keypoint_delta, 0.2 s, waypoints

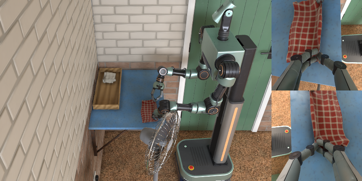R 146 1472 1715, -21 89 -40, -98 -20 5, 0, tips 0 -4 146, 12 7 148, -12 5 146. L 144 1474 1517, -16 88 45, 98 17 2, 0, tips 0 8 146, 12 -4 148, -12 -6 147. Base. Camera 2322, 0 63 78, 100 1 0

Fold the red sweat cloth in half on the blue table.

R499499501507500500498499500t500491500i500506499m500511501 L499499499507500502498499502t500506499i500493499m500492500 B500500500
